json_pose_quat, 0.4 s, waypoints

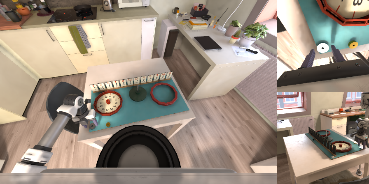R 449 298 785, -19 -5 -98, 20 -98 1, 55. Base. Head 0 54. Camera 243 0 1425, 59 0 -81, 0 -100 0
{"arm": {"position": [0.449, 0.298, 0.785], "rotation": [0.013, 0.990, 0.101, -0.096], "gripper": 0.055}, "base": [0.000, 0.000, 0.000], "head": [0.000, 0.945]}

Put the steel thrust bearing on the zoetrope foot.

{"arm": {"position": [0.450, 0.298, 0.773], "rotation": [0.009, 0.990, 0.102, -0.096], "gripper": 0.015}}
